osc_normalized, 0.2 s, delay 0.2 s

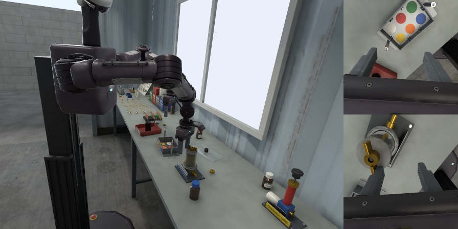R 488 -10 156, 0 -1 -100, -59 -80 0, 58. L 419 288 242, 0 0 -100, -57 -82 0, 80. Base. Camera 360 -847 626, 6 94 -32, 100 -4 7

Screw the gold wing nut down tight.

[0.106, 0.002, -0.001, -0.007, 0.007, 0.040, -0.05, 0.001, -0.002, 0.000, 0.000, 0.000, 0.000, -0.45, 0.000, 0.000, 0.000]
